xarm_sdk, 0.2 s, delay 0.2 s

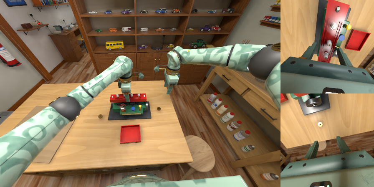R 556 -207 182, 0 0 -100, 100 -2 0, 60. L 532 44 161, 0 0 -100, -100 3 0, 68. Base. Camera 128 -6 591, 69 -5 -72, -7 -100 0
right.set_servo_cartesian([556.0, -207.3, 182.5, -179.9, -0.2, 88.8])
right.set_gripper_position(462)
left.set_servo_cartesian([532.3, 44.0, 161.1, 179.7, 0.1, -91.6])
left.set_gripper_position(528)
base.move(0.0, 0.0, 0.0)

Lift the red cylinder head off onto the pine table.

right.set_servo_cartesian([555.9, -207.1, 182.6, -179.9, -0.2, 88.8])
left.set_servo_cartesian([532.0, 44.5, 143.4, 179.9, 0.1, -91.5])
base.move(0.1, 0.1, 0.0)
